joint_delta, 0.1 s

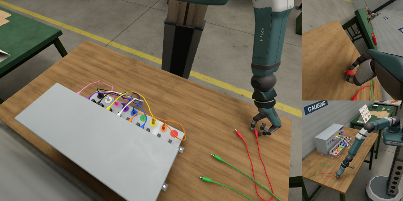R joints -46 83 66 -10 -31, 543 486 834, 33 -11 -94, 34 94 0, 9, tips 14 29 124, 15 63 125, 6 43 70. Torso joints 829. Camera 929 135 1447, -51 -20 -83, -35 94 -1

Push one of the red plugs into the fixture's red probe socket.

R500506473548596501t501499500i500501500m500500501
